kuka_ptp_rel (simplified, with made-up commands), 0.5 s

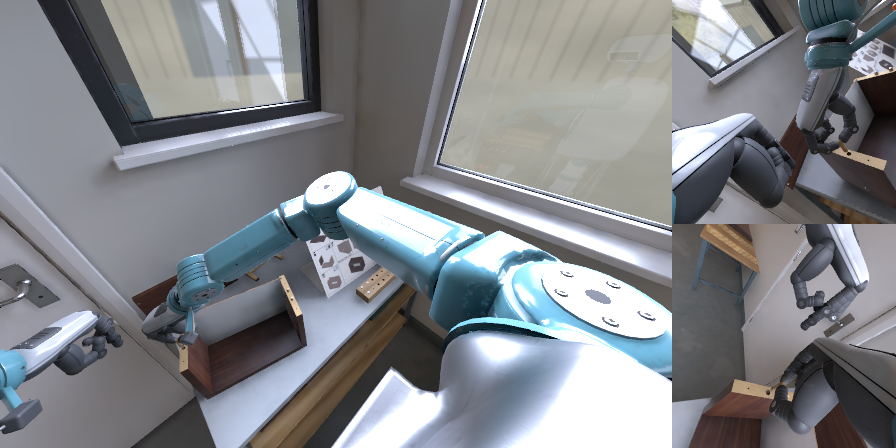R joints 88 15 -112 81 66 -32 35, 523 18 978, 2 1 -100, 67 74 2, 0, tips 18 36 106, 19 55 108, 7 45 65. L joints 40 26 -33 96 50 -61 -4, 551 100 1044, 16 -23 -96, -74 62 -27, 0, tips 21 -44 80, 18 -48 125, 6 -44 74. Torso joints 419. Base. Head -44 37. Camera 98 -61 1491, 58 -56 -59, -70 -72 0

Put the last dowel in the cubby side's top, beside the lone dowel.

R: PTP_REL {A1 -0.48, A2 -0.91, A3 -0.11, A4 -2.26, A5 4.29, A6 0.02, A7 -3.63}
R: GRIP(0.2)
